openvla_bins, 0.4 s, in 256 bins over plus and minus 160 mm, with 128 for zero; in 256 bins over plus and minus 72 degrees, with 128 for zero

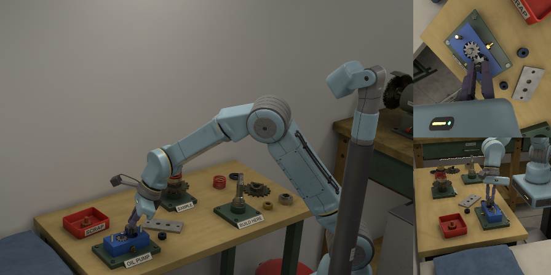R -206 230 1792, -48 84 27, -19 -40 90, 10. Base. Camera 1029, 6 -92 -40

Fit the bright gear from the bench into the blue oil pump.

127 132 129 128 128 128 0 128 128 128
